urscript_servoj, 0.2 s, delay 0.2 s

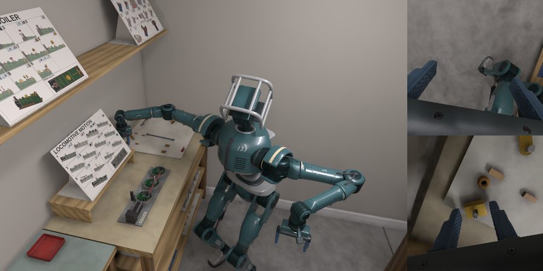R joints 69 88 -76 49 -86 84 -114, 295 -745 35, 0 0 -100, -96 28 0, 43. L joints 90 122 -100 141 -98 84 -135, 189 420 33, 0 0 -100, 42 -91 0, 110. Torso joints 355. Base. Camera 1050 703 1107, -61 -59 -54, -71 71 2
servoj([1.1987, 1.5380, -1.3323, 0.8485, -1.4927, 1.4635, -1.9830]) # right
rq_move(156) # right
servoj([1.5751, 2.1312, -1.7494, 2.4679, -1.7085, 1.4629, -2.3617]) # left
rq_move(0) # left
set_torso([0.355])
set_base([0.000, 0.000, 0.0000])

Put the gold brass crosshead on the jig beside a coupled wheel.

servoj([1.1833, 1.5348, -1.3416, 0.8451, -1.4779, 1.4442, -1.9854]) # right
rq_move(219) # right
